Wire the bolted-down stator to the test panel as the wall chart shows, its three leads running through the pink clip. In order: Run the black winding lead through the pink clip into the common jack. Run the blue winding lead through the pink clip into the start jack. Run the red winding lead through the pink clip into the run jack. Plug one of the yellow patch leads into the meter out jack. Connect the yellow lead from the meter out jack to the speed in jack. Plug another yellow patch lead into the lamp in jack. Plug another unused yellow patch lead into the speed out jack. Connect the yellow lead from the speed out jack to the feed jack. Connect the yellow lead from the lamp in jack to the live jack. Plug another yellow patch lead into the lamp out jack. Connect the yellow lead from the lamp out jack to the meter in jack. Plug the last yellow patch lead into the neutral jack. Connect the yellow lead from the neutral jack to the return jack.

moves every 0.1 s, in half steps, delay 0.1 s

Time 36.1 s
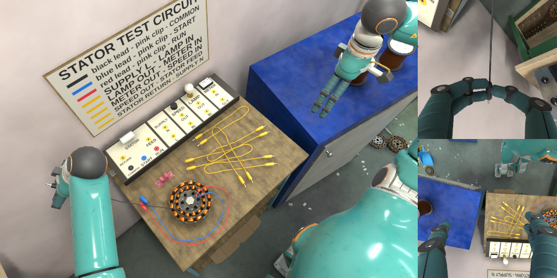C562 R576648361500600501433500426126t500425646i512574647m488574647e645618351 L399676307437578505490499401004t500514630i512494631m488493632e461641235

L479488499
L480488499
L485490499
L493494501500502500500
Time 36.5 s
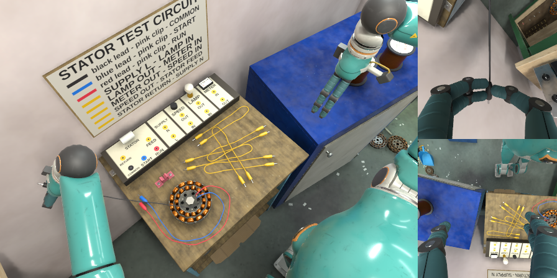C562 R576648361500600501433501426126t500425646i512574647m488574647e645618351 L395674307437578505490499400004t500514630i512494631m488493632e462641237

L513504504499504497500
L533514509498506495500
L553524514500510491500
L570532520497512488500
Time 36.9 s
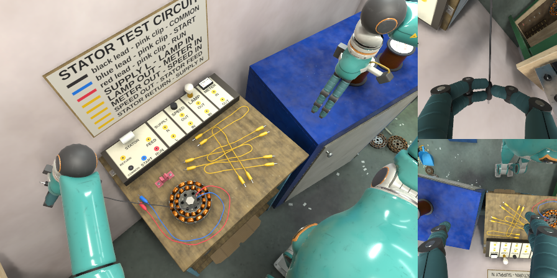C562 R576648361500600501433501426126t500425646i512574647m488574647e645618351 L397674308439579507487498401004t500514630i512494631m488493632e462641236

L584538524496514485500
L592540526497516483500
L594542527497518483500t500484488i500509495m500517488e501498498
L589542527497516483500t500482487i500511494m500518487
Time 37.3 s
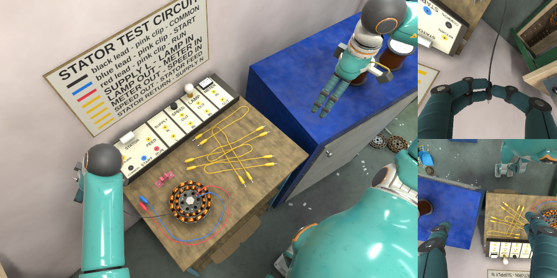C562 R576648361500600501433500426126t500425646i512574647m488574647e645618351 L415682313449585511477498403004t500514630i512494631m488492632e461642234

L587546531495516482500t500481485i500512492m500519485
L583552535493516481500t500484488i500510494m500517488
L577556539493516481500t500485489i500508495m500516489
L573562542493514481500
